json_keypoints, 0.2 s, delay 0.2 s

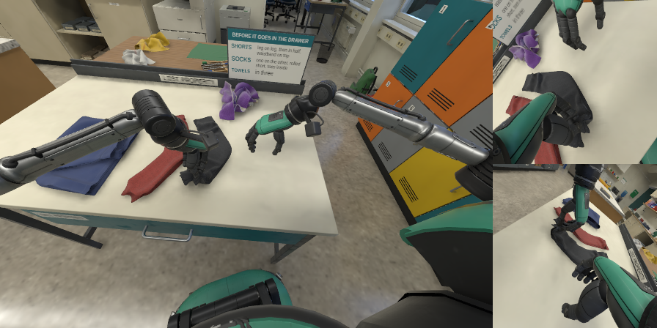R 478 -202 850, -1 -1 -100, 46 89 -1, 54, tips 15 12 125, 21 81 125, 4 81 125, -13 82 122, -27 83 110. L 455 12 831, -25 21 -95, -73 60 33, 0, tips 18 -44 122, 19 -59 126, 4 -54 125, -13 -50 122, -27 -52 110. Base. Head -17 41. Camera 162 -25 1227, 58 -22 -79, -29 -96 6
{"right": {"points": [478.9, -201.0, 970.5, 461.1, -234.4, 850.8, 495.3, -169.0, 850.2], "thumb": [14.8, 12.4, 124.5], "index": [20.6, 81.1, 125.4], "middle": [4.3, 81.2, 125.3], "ring": [-12.5, 81.9, 121.7], "little": [-27.1, 83.2, 109.7]}, "left": {"points": [484.8, -12.5, 944.5, 447.3, 18.5, 834.4, 461.9, 6.5, 827.8], "thumb": [17.5, -44.2, 122.1], "index": [19.4, -58.6, 126.2], "middle": [3.8, -54.4, 124.9], "ring": [-12.5, -50.2, 121.5], "little": [-27.3, -52.0, 109.5]}, "base": [0.0, 0.0, 0.000], "head": [-0.300, 0.720]}

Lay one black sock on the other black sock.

{"right": {"points": [479.0, -201.1, 970.3, 461.2, -234.2, 850.6, 495.2, -169.1, 850.1], "middle": [4.3, 81.3, 125.3], "little": [-27.0, 83.4, 109.6]}, "left": {"points": [511.0, -34.4, 939.8, 460.6, 7.3, 838.7, 474.3, -3.9, 829.2], "thumb": [20.0, -74.2, 105.0], "index": [19.5, -34.9, 115.5], "middle": [4.6, -45.1, 120.2], "ring": [-12.5, -49.5, 121.6], "little": [-27.3, -51.0, 109.5]}}
